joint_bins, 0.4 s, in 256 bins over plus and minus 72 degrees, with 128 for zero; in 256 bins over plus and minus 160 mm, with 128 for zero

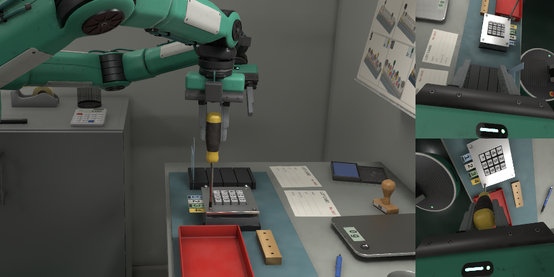R joints 124 15 -120 88 -54 75 159, 603 -36 218, 0 1 -100, 98 -18 0, 29. L joints 75 43 -57 77 112 -86 -58, 689 223 196, -1 -70 -71, -100 1 0, 52. Torso joints 489. Base. Camera 485 -1105 559, 10 95 -31, 100 -9 3

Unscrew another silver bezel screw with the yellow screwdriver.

119 131 140 127 119 137 57 45 128 128 128 128 128 128 128 122 128 128 128 128
